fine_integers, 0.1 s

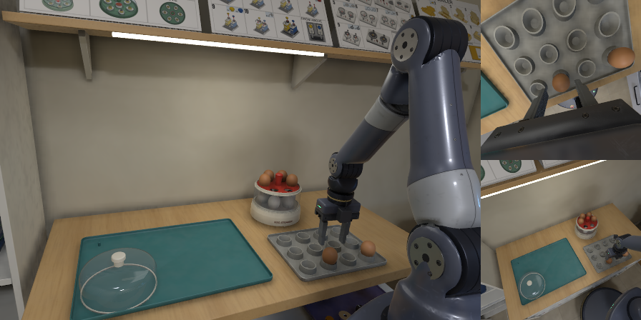R 372 -137 87, 1 -1 -100, -42 -91 0, 55. Base. Camera -58 563 540, 75 -60 -29, -61 -79 7
37198,-13688,8729,30624,-6674,165,5528,0,0,0

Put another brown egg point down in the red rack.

36706,-13445,8275,30625,-6720,99,5528,0,4,0
